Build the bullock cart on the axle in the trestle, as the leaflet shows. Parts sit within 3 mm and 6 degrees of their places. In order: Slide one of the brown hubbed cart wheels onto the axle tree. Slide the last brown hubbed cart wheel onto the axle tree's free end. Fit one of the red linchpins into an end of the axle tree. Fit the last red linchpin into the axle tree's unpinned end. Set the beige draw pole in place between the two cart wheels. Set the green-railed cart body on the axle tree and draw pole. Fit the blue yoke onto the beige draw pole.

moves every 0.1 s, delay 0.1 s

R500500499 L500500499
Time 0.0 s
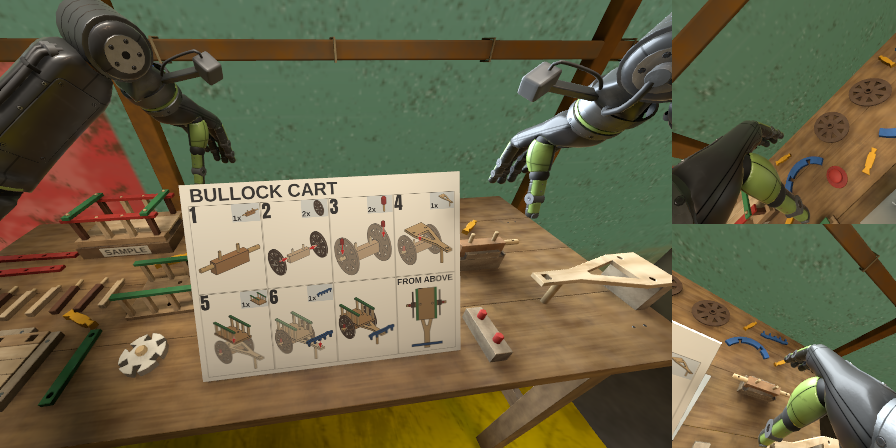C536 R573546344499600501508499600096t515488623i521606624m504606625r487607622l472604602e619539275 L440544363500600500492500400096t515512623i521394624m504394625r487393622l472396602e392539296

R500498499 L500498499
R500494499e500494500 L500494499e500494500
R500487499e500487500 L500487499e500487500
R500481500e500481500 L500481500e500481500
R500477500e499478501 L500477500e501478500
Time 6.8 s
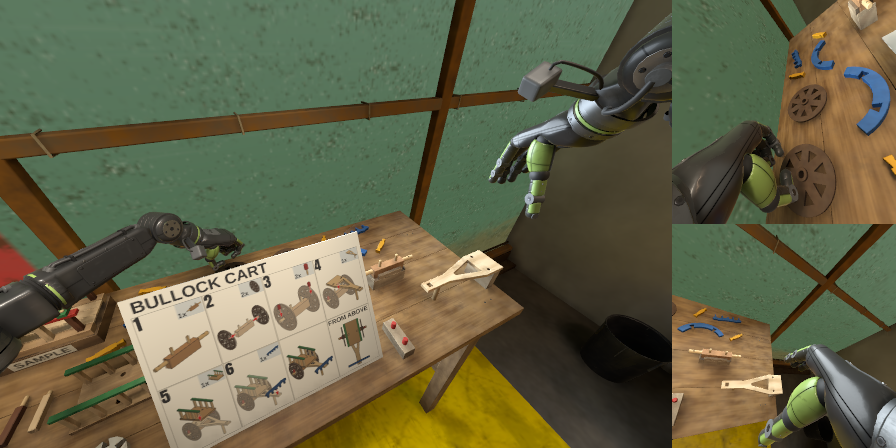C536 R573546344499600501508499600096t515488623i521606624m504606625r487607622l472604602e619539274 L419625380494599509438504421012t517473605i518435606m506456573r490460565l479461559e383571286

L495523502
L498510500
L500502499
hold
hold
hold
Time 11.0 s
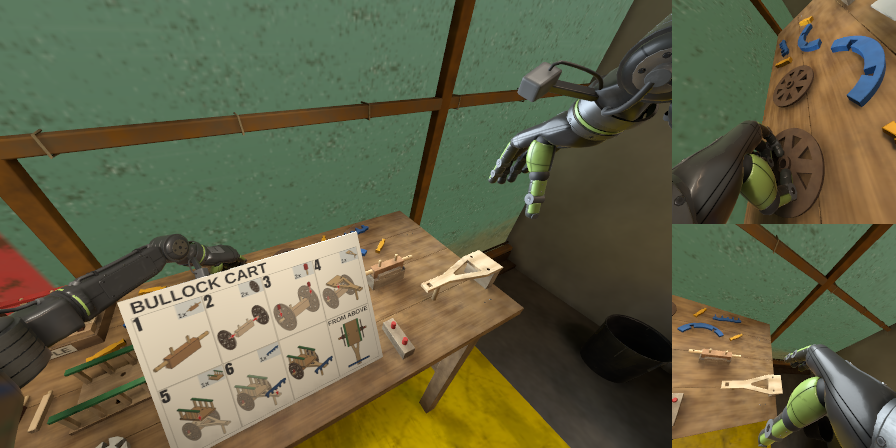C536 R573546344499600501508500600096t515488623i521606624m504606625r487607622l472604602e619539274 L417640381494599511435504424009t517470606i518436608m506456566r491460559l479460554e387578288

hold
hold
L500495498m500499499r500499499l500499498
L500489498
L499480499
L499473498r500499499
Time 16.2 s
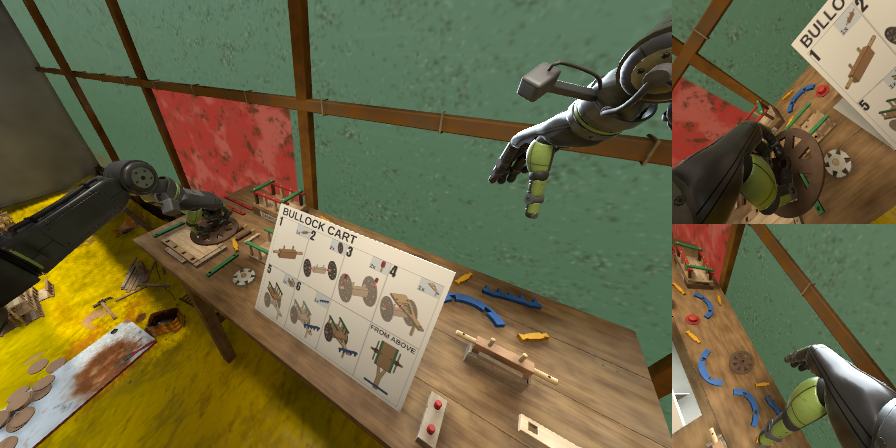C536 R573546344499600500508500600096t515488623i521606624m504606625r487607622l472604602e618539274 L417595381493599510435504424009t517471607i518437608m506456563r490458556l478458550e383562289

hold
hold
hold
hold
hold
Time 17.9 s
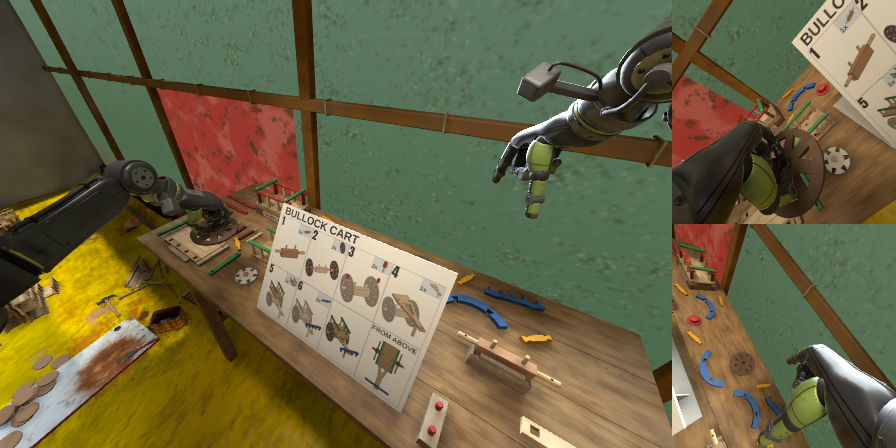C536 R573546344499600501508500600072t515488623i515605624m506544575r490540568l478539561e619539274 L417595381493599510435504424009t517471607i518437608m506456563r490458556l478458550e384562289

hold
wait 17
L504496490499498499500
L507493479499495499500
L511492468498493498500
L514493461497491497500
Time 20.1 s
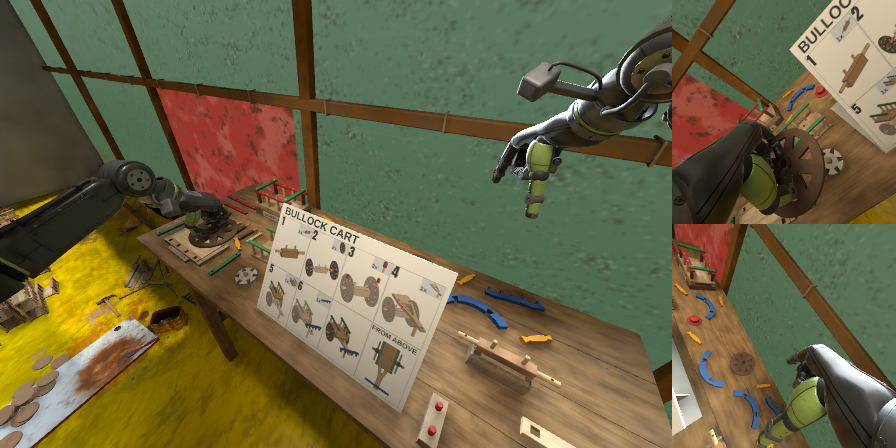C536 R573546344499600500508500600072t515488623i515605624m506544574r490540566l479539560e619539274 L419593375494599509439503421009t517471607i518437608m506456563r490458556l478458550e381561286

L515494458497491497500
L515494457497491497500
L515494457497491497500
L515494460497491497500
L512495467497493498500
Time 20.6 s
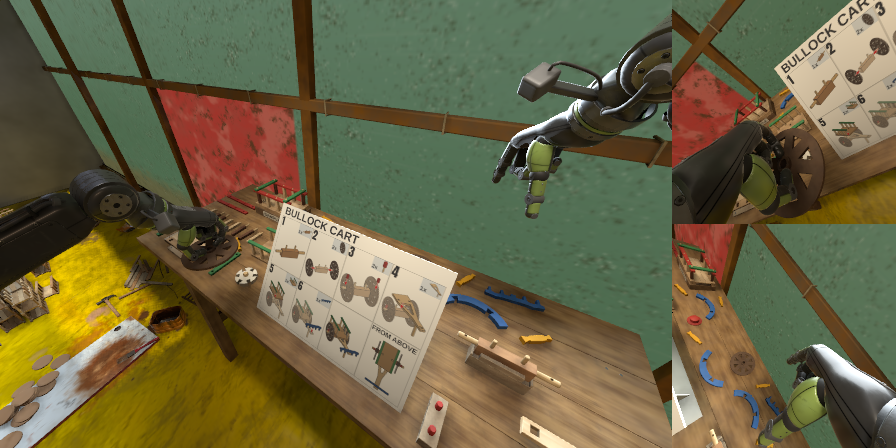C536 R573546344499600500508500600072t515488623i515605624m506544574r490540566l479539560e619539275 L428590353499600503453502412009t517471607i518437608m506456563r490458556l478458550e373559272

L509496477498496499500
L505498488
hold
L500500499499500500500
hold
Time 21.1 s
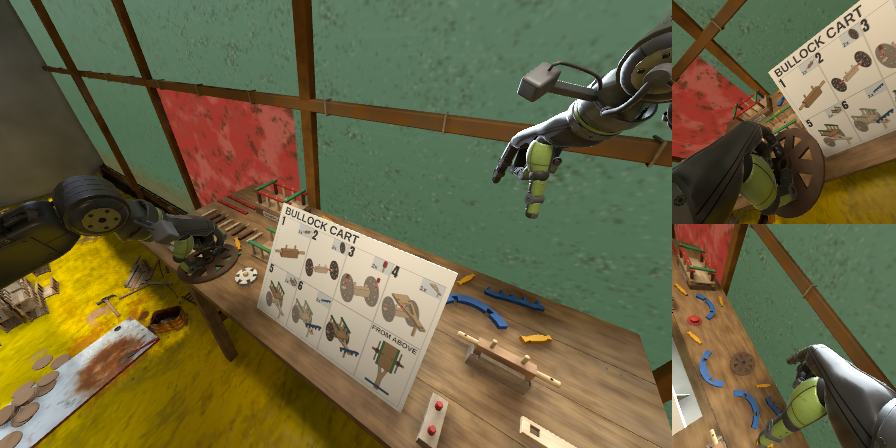C536 R573546344499600501508500600072t515488623i515605624m506544574r490540566l479539560e619539275 L431589344500600501458501409009t517471607i518437608m506456563r490458556l478458550e371557267

hold
hold
hold
hold
L501500500
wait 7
R499501500
R497502501500501502500
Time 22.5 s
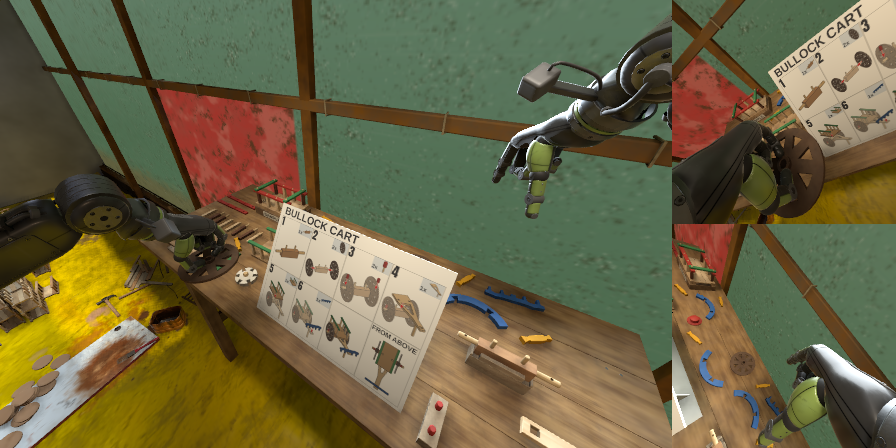C536 R573546344499600501508500600072t515488623i515605624m506544574r490540566l479539560e619539275 L431588344500600500458500409009t517471607i518437608m506456563r490458556l478458550e371557268

R495504504501502504500
R492506507502502507500
R488508509502503509500e500503501
R485510510501504511500e500503501
R483511512501505514500e499505503
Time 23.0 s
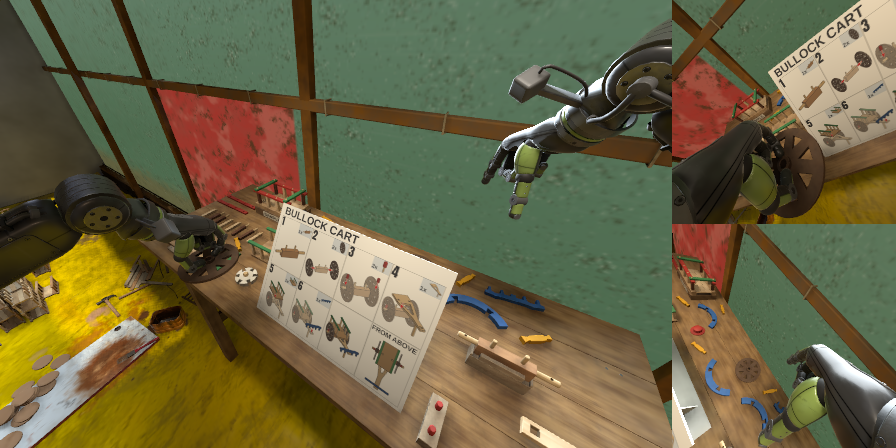C536 R569548347490599502511499599072t515488623i515605624m506544574r490540566l479539560e619540275 L431588344500600500458500409009t517471607i518437608m506456563r490458556l478458550e371557268

R480513514501505517500e499509504
R477514515501506519500e499510504
R475515516501508521500e500509502
R473515516500509524500e499509503
R472515516498510526500e499510503 L500499499
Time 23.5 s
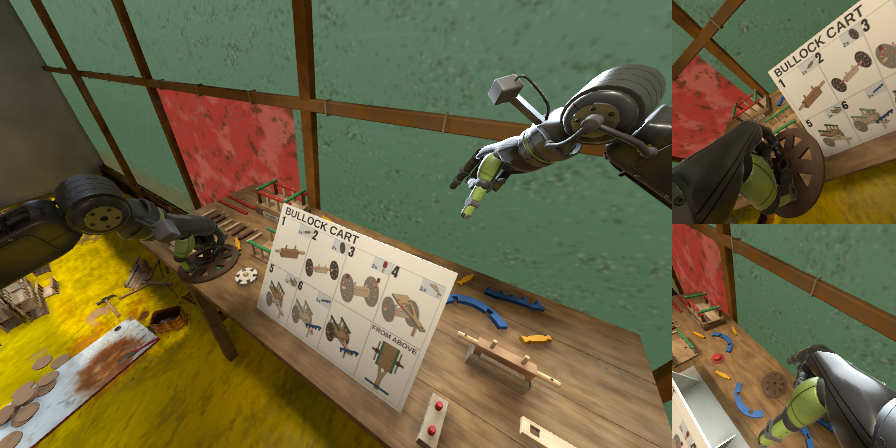C536 R556555356459591506522503597072t515488623i515605624m506544574r490540566l479539560e618544277 L431589344500600500458500409009t517471607i518437608m506456563r490458556l478458550e371557268

R472515516497510528500e499513504 Le499496500
R472515516495511531500e498515505
R473515515493512534500e498515504
R474515514492513536500e500516501
R477515514490514537500e499516502
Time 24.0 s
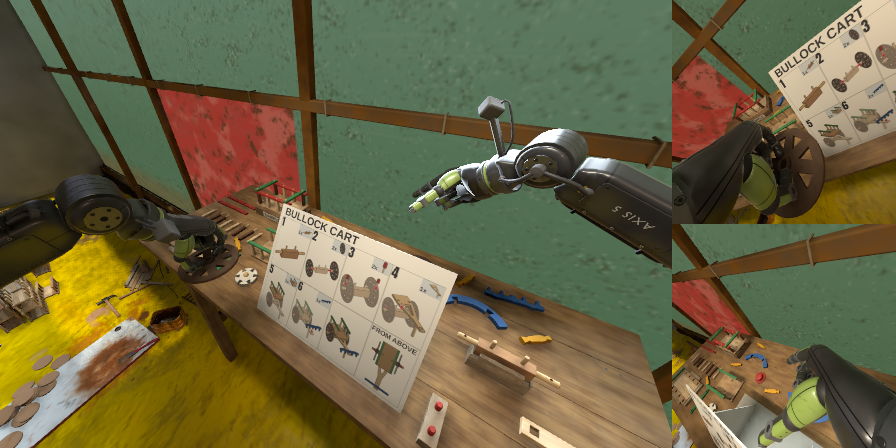C536 R539562365419557512533528590072t515488623i515605624m506544574r490540566l479539560e617551279 L431589344500600500458500409009t517471607i518437608m506456563r490458556l478458550e371557267

R480513513488514539500e498518502
R483514512485514541500e497519503
R487514511484513543500e497518502
R492514510482513545500e497520501
R496511509482512546500e497520500
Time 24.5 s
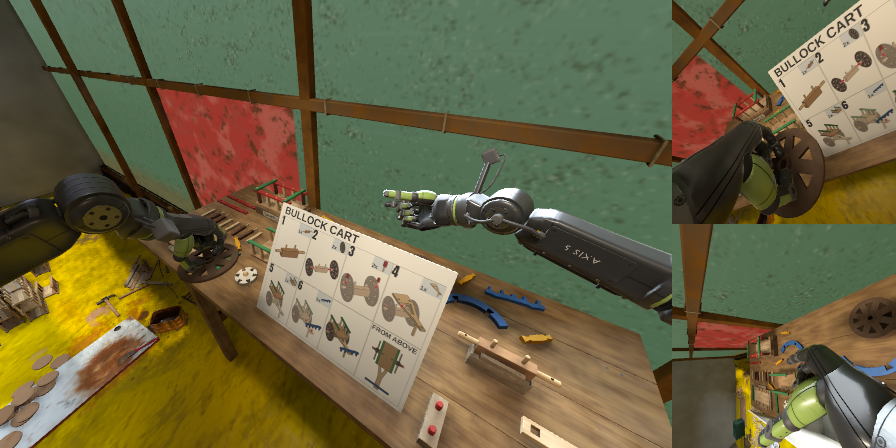C536 R528567373405493529516569570072t515488623i515605624m506544574r490540566l479539560e616560281 L431588344500600500458500409009t517471607i518437608m506456563r490458556l478458550e371557268

R499510508480511549500e495519502
R502504509480511552500e493520503
R506498511480511555500e490522505
R510491514481511558500e487522507
R513485517483511558500e483520510
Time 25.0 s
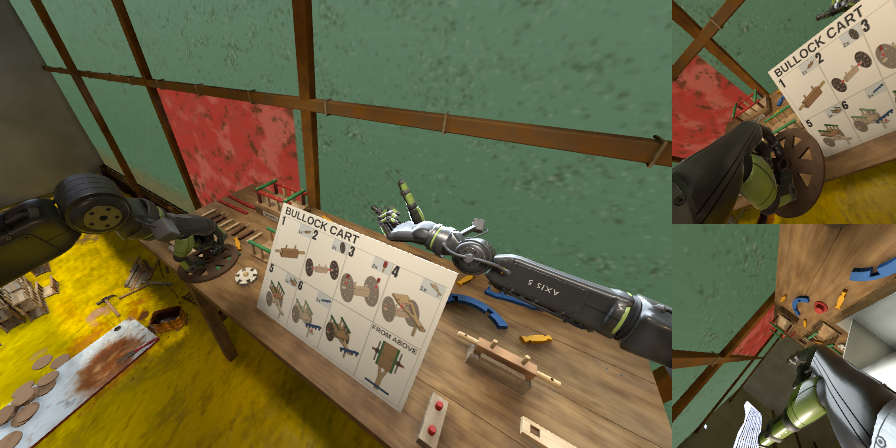C536 R531567381459434564445573541072t515488623i515605624m506544574r490540566l479539560e611574283 L431588344500600500458500409009t517471607i518437608m506456563r490458556l478458550e371557268

R514485518484512553500
R514489517484511547500
R512495516484511542500
R510502514483510538500e480513511
R506509511482509535500e480514509
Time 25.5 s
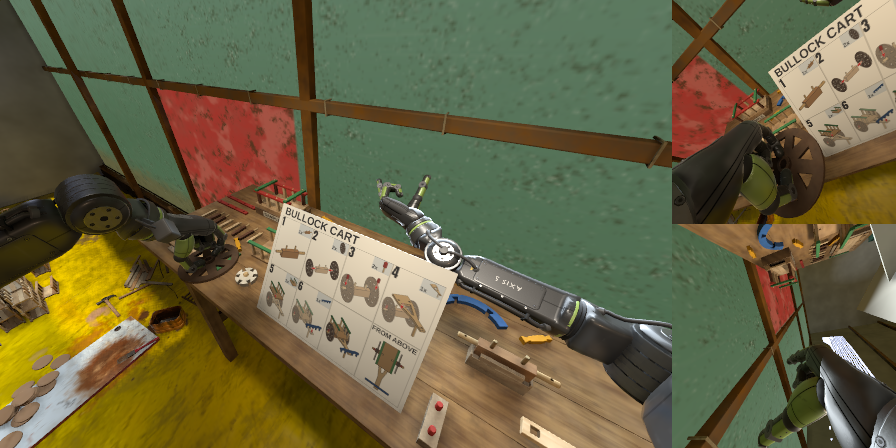C536 R540563391527451583411520541072t515488623i515605624m506544574r490540566l479539560e603580288 L431589344500600500458500409009t517471607i518437608m506456563r490458556l478458550e371557268

R502517507480508533500e481513508
R498521504478507532500e482510508
R495527500477506530500e483510506
R493529496477505527500e485510504
R492532493476504525500e488509502
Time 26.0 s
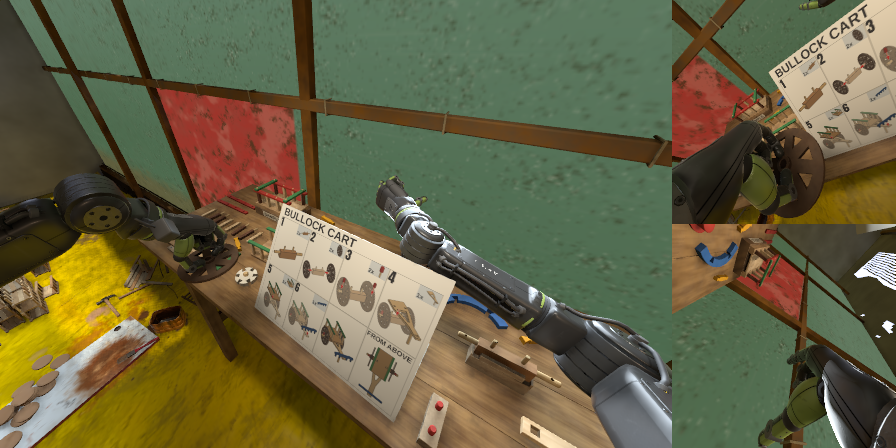C536 R542575395553511584417485554072t515488623i515605624m506544574r490540566l479539560e593586292 L431588344500600500458500409009t517471607i518437608m506456563r490458556l478458550e371557268

R494534490476503524500e490509501
R497534487477504523500
R502535485477505522500
R507534485478505520500
R514534485479506518500
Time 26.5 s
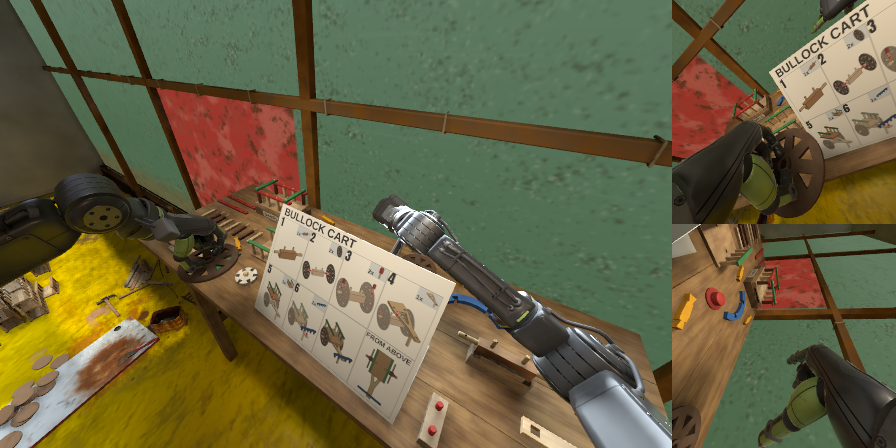C536 R539595388541567563431478569072t515488623i515605624m506544574r490540566l479539560e588591292 L431588344500600500458500409009t517471607i518437608m506456563r490458556l478458550e371557268

R520532485481508517500
R525530484482510516500e514503489
R529527485484510514500e517501488
R531524486486511512500e517501487
R530521487488511511500e515501488
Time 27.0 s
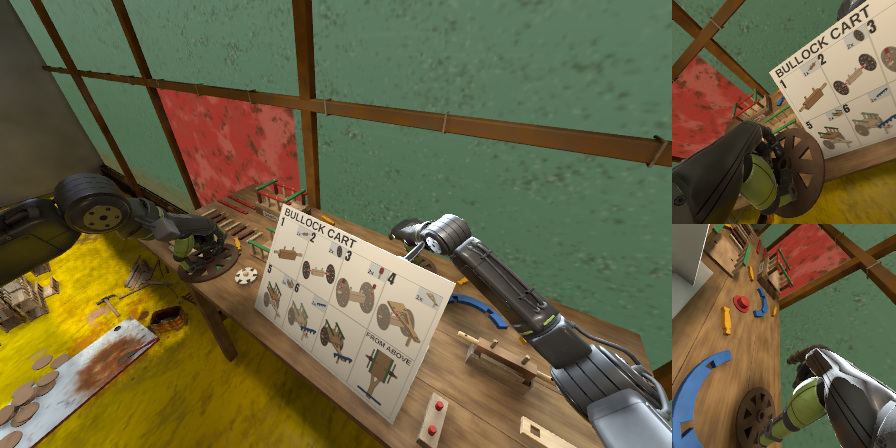C536 R549613379522593529448486584072t515488623i515605624m506544574r490540566l479539560e594594287 L431588344500600500458500409009t517471607i518437608m506456563r490458556l478458550e371557268

R527516488491509509500e514500489
R522513490493508507500e511500490
R516509492495506505500e508499493
R511506494496504503500
R506503497
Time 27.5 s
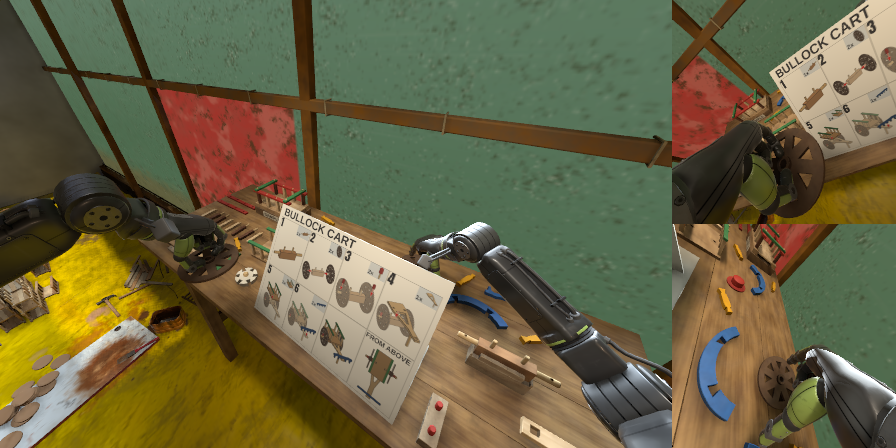C536 R561622373510599510465494593072t515488623i515605624m506544574r490540566l479539560e601594281 L431588344500600500458500409009t517471607i518437608m506456563r490458556l478458550e371557268

hold
R500500499500500500500
R500500499
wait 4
R502502511t500502501i500496501
R503505525t500512502i500483499
R503513535t500512501i500483497
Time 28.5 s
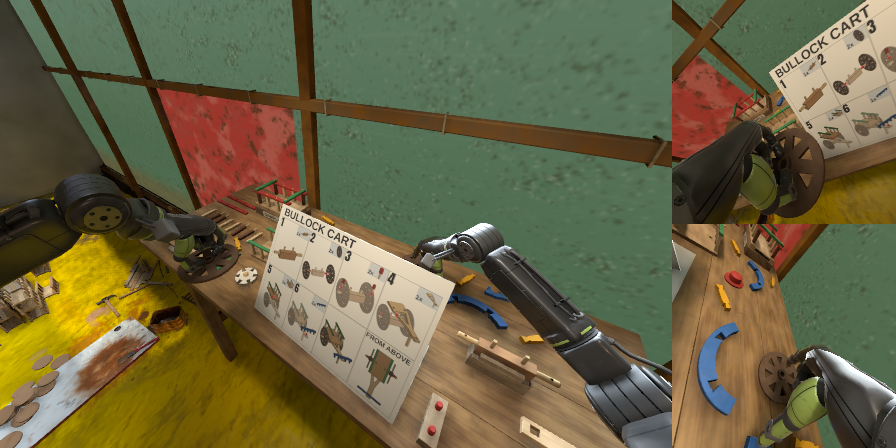C536 R563623374509599508466495594071t515488623i515604624m506544574r490540566l479539560e601594282 L431588344500600500458500409009t517471607i518437608m506456563r490458556l478458550e371557268

R503519539t500513501i500486492
R503521532i501487484
R502518520i501489487
R502510509501501500500t500500497i501490492
R501503502t500504493i501492498
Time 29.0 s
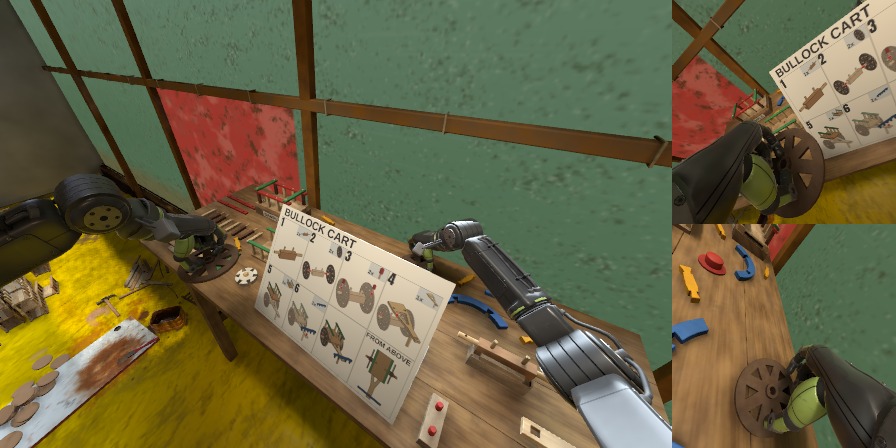C536 R564632391509599507466496594041t515504625i516577609m506544574r490540566l479539560e588591292 L431588344500600500458500409009t517471607i518437608m506456563r490458556l478458550e371557267

Rt501510486i501495500
Rt500511484i500497500
Rt500510488i500499500
Rt501509494
hold
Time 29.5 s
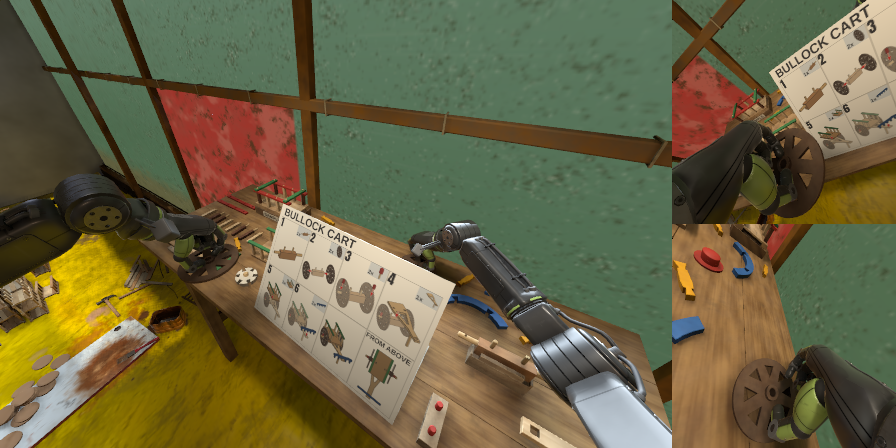C536 R564633392509599508467496594025t516516608i517570608m506544574r490540566l479539560e588591293 L431588344500600500458500409009t517471607i518437608m506456563r490458556l478458550e371557267

Rt500502499i501495498m500500499r500500499l500500499
Rt500501500i500499500m500499500
Rt500501500i500501500
Rt500502500i500499500
Rt500502500i500501500
Rr500500501
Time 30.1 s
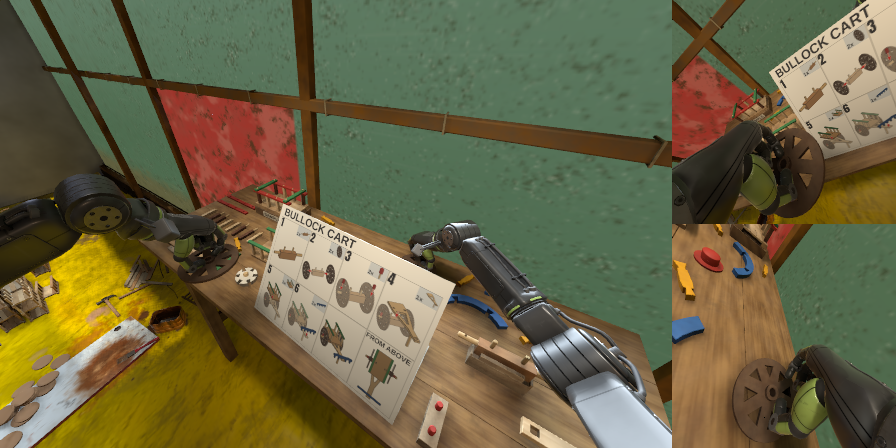C536 R564633392509599508467495594017t517524606i517568607m506543574r490540566l479539559e588591293 L431588344500600500458500409009t517471607i518437608m506456563r490458556l478458550e371557267

Rm500501500
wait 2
R500505498
R500513497
R500517497499500500500
R500515498
R500510498
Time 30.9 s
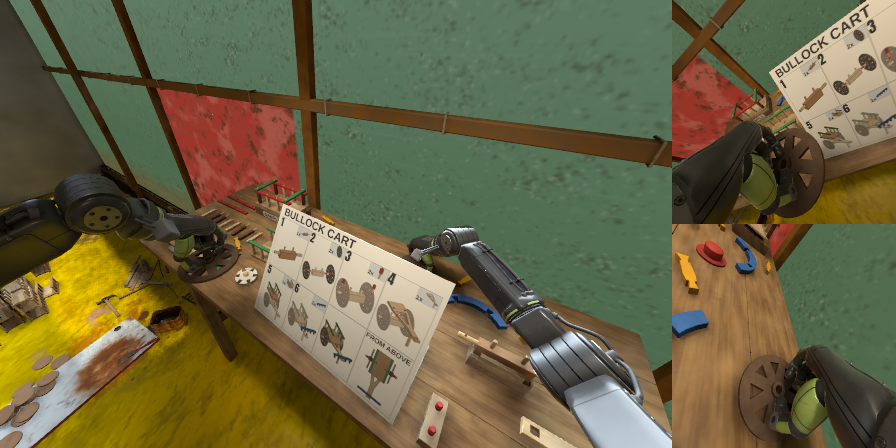C536 R564638391509599507467496594017t517525606i517569607m506544574r490540566l479539559e587593292 L431588344500600500458500409009t517471607i518437608m506456563r490458556l478458550e371557267

hold
hold
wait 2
Rt501505500i500495500
hold
R500502499
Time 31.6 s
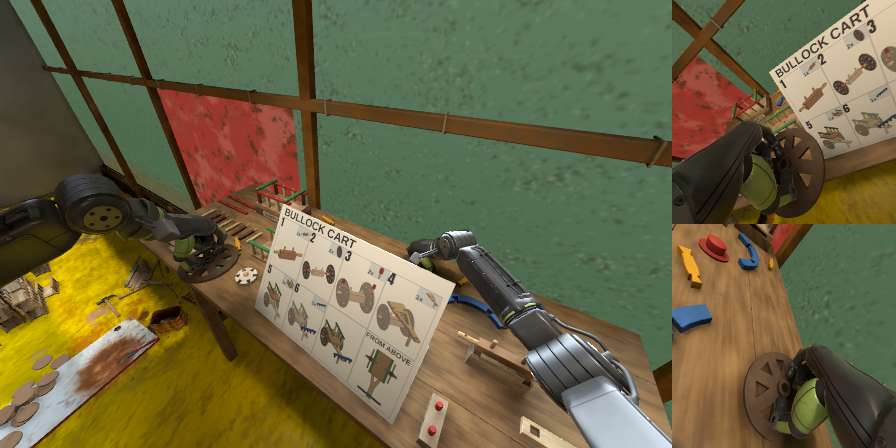C536 R564640391509599507467496594015t517526606i517568607m506544574r490540566l479539559e586594292 L431588344500600500458500409009t517471607i518437608m506456563r490458556l478458550e371557268

Ri500495500
Rt500499500i500498500r500500499
Rt500504498i501494497m500500498r500500498l500500498
Rt501509496i502490495m500500497r500500497l501500497
Rt501510496i502490495m500500497r500500497
Rt501512496i502488495m500500497r500500497l501501497
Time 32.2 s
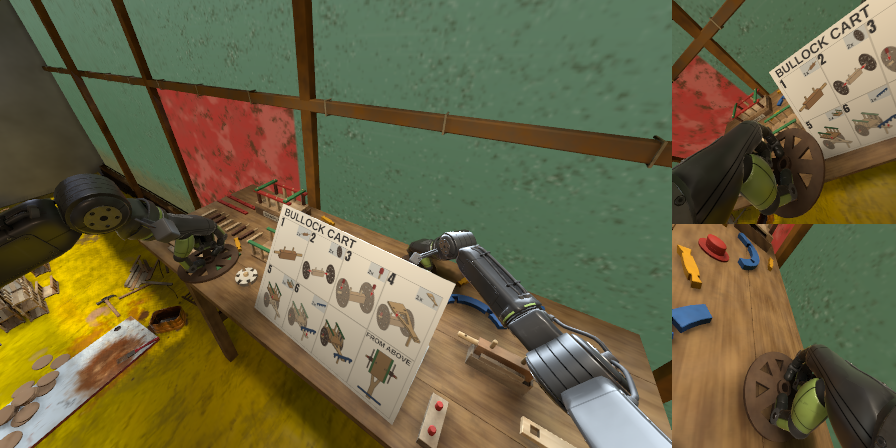C536 R564640391509599507467496594010t517529606i518564607m506544572r490540564l479539558e586594292 L431588344500600500458500409009t517471607i518437608m506456563r490458556l478458550e371557268

Rm500500497r500500497
Rm500500497r500500497l500501498
Rt502512495m500500497r500500497l500500498
hold
Rm500500497r500501497l500501498
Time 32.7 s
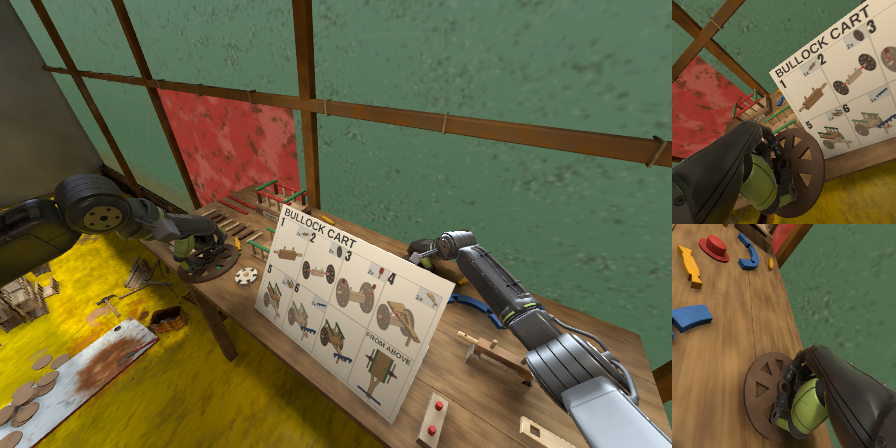C536 R564640391509599507467496594009t517530606i518564608m506544567r490540560l479540554e586594292 L431588344500600500458500409009t517471607i518437608m506456563r490458556l478458550e371557268

hold
Rm500500497l500501498
hold
Rm500501498r500501499l500501499
hold
R500500499 L501498499
R500495499r499502499 L501489499
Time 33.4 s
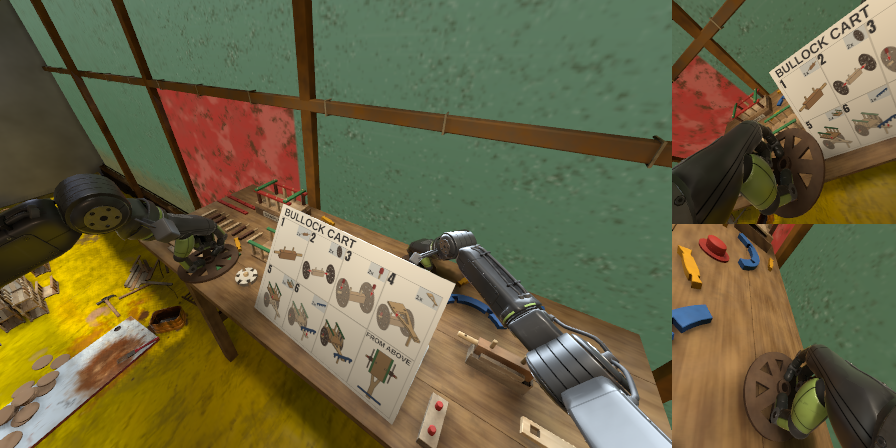C536 R564640391509599507467496594010t517530606i518564608m506545562r490541556l478542551e587594292 L431588344500600500458500409009t517471607i518437608m506456563r490458556l478458550e371557268

R500488499 L500479499
R500480499 L500477499
R500476499 L500480499
R500475499 L501488499
R500478500
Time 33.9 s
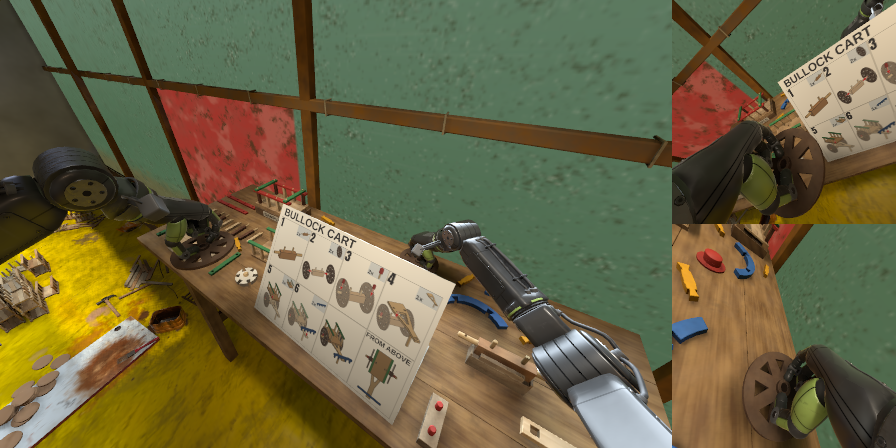C536 R564631391509599507467496594010t518529607i518563608m506545562r490543556l478542551e588592292 L431579344500600500458500409009t517471607i518437608m506456563r490458556l478458550e372555270

R500487499
hold
hold
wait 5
B499500499
B496499491
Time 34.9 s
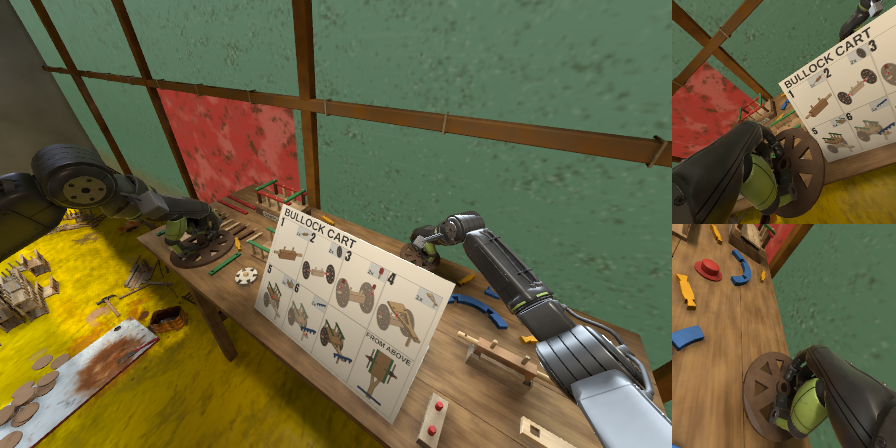C536 R564627391509599507467496594010t518529607i518563608m506545562r490543556l478542551e589590293 L431578344500600500458500409009t517471607i518437608m506456563r490458556l478458550e372555270

B490496478
B482494463
B476492450
B471491440
B468490433
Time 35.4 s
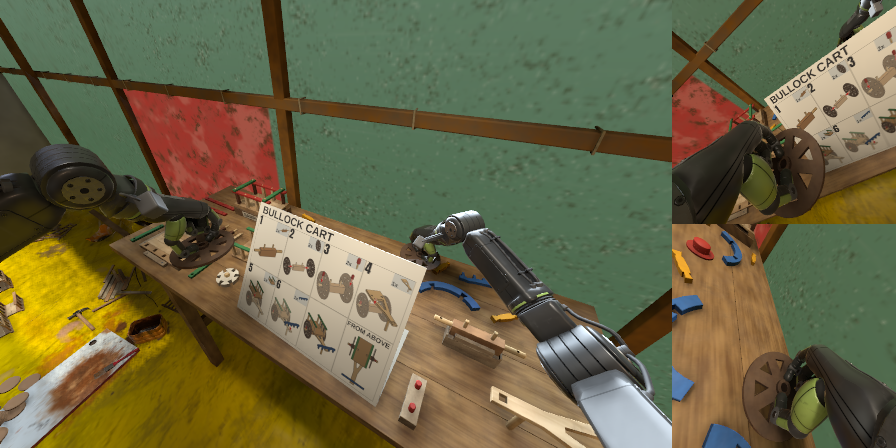C536 R564627390509599507467497594010t518529607i518563608m506545562r490543556l478542551e589590292 L431578344500600500458500409009t517471607i518437608m506456563r490458556l478458550e372555269

R500500499 B466490428
B465490427
B466490430
B469490435
B474492444
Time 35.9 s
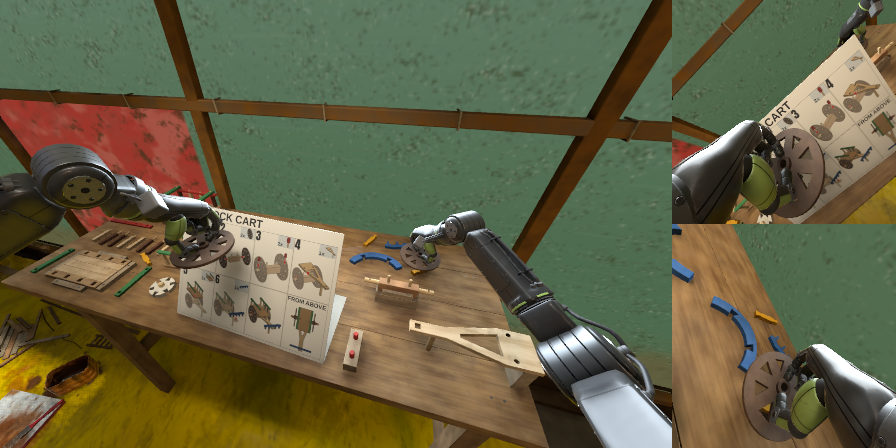C536 R564627391509599507467496594010t518529607i518563608m506545562r490543556l478542551e589590293 L431578344500600500458500409009t517471607i518437608m506456563r490458556l478458550e372555270

B479493455
B485495469
B492497483
hold
hold
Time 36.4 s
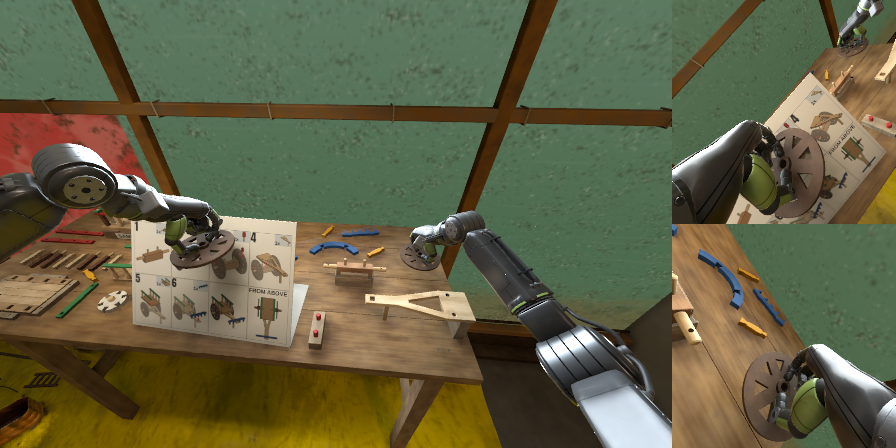C536 R564627391509599507467496594010t518529607i518563608m506545562r490543556l478542551e589590293 L431578345500600500458500409009t517471607i518437608m506456563r490458556l478458550e372555271

hold
hold
hold
hold
hold
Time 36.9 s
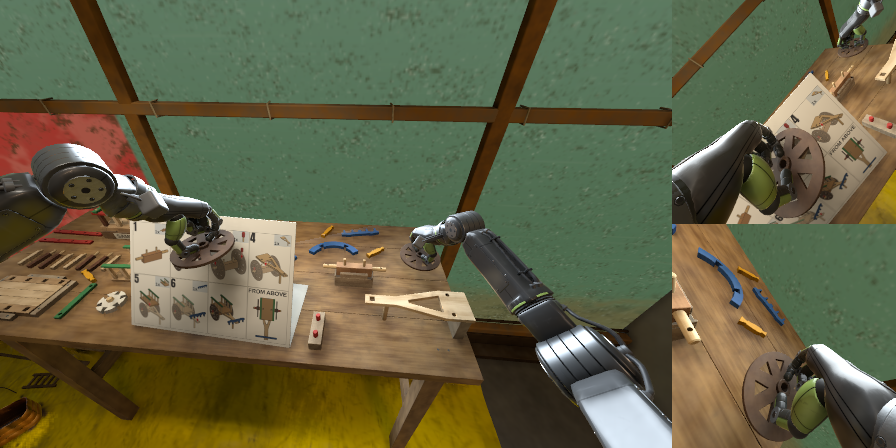C536 R564627391509599507467496594010t518529607i518563608m506545562r490543556l478542551e589590293 L431578344500600500458500409009t517471607i518437608m506456563r490458556l478458550e372555270

R499498499498503503500
R498497498495506506500
R497496497492508509500
R495496496491510511500
R494497495490511511500
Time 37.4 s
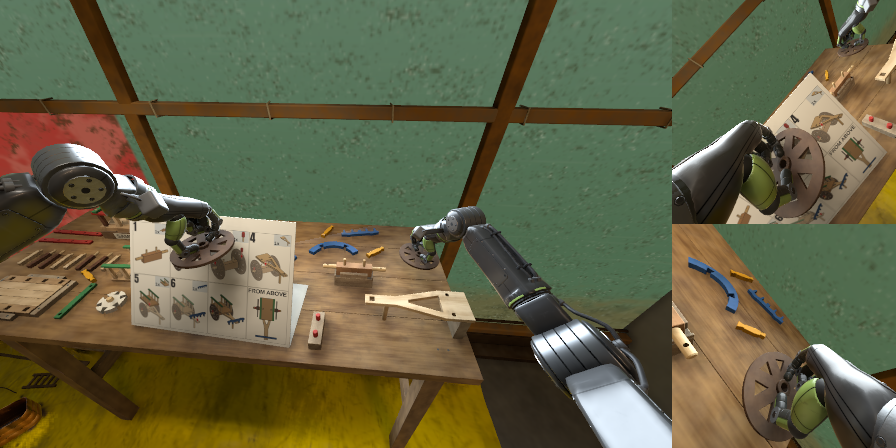C536 R563626390499600498476502597010t518529607i518563608m506545562r490543556l478542551e587588294 L431578344500600500458500409009t517471607i518437608m506456563r490458556l478458550e372555270

R495497495490511511500
R495497496490511512500
R495498495490511512500
R495498495490511511500
R495499495490511511500
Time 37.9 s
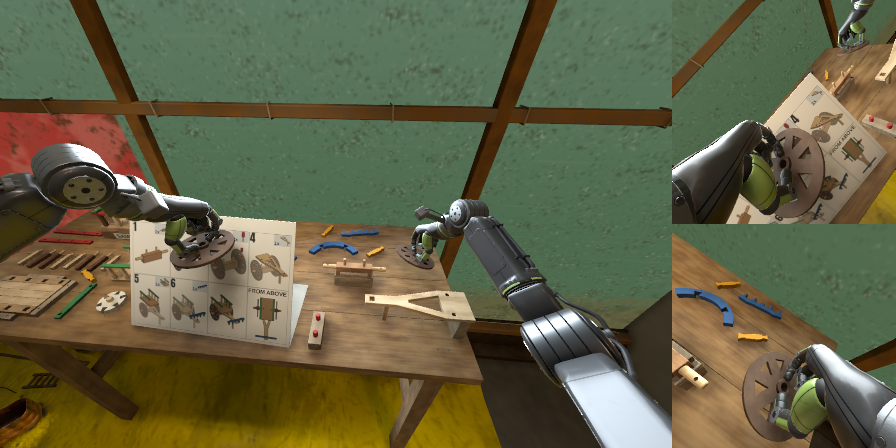C536 R559624387475595481495518598010t518529607i518563608m506545562r490543556l478542551e584585297 L431578344500600500458500409009t517471607i518437608m506456563r490458556l478458550e372555270

R495499495490511512500
R495500495490511511500
R494499495490511511500
R494499494490511512500
R495500494490511512500
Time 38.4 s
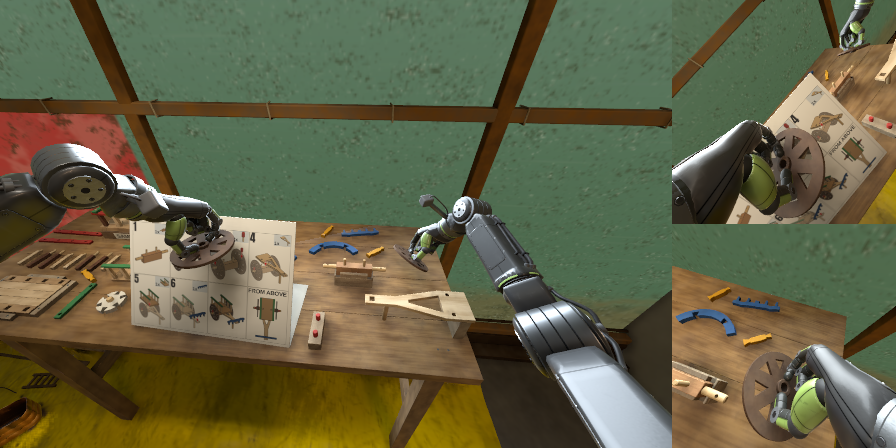C536 R554623384451582472509537592010t518529607i518563608m506545562r490543556l478542551e581584300 L431578344500600500458500409009t517471607i518437608m506456563r490458556l478458550e372555270

R495501494490511511500
R495500494490511511500
R494500494490511511500
R494501494491511511500t500512494
R494501493491511512500
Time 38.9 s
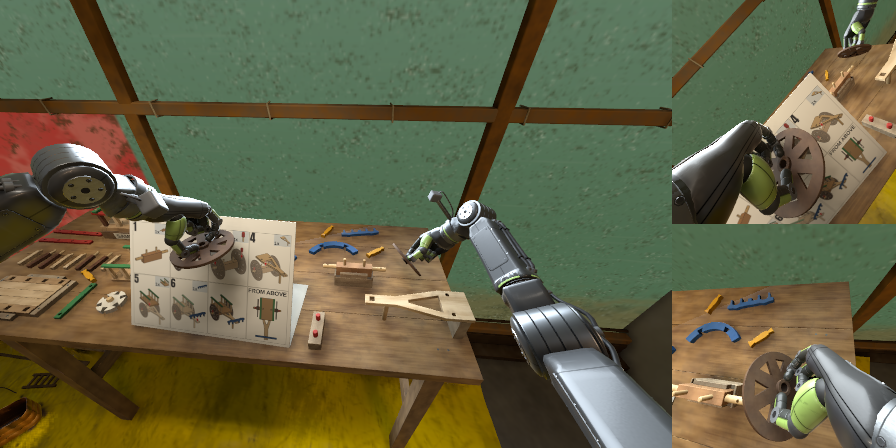C536 R550623382429564470518557580010t518529607i518563608m506545562r490543556l478542551e580584300 L431578344500600500458500409009t517471607i518437608m506456563r490458556l478458550e372555270

R495501493490511512500
R495501494490511512500
R494502493490510511500
R493501493490510511500
R493501493490511512500
